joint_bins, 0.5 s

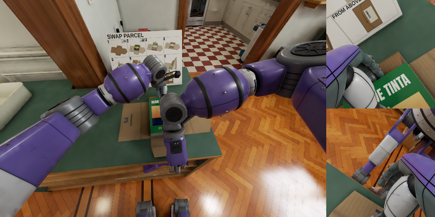R joints 116 27 -112 123 -79 73 86, 288 -61 34, 21 0 -98, -97 -9 -21, 58, tips 15 10 124, 21 83 125, 4 83 125, -12 84 122. L joints 89 13 -65 79 45 -84 60, 568 -28 41, -30 -12 -95, -95 -1 30, 58, tips 15 -11 124, 21 -83 125, 4 -84 125, -12 -84 122. Torso joints 402. Base. Camera 171 -4 475, 61 -3 -79, -5 -100 0

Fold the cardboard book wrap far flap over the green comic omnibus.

128 128 128 128 128 128 128 153 128 128 128 128 128 128 128 128 128 128 128 128 127 129 128 133 128 126 131 151 128 128 128 128 128 128 129 129 128 128 128 128 128 128 128 128
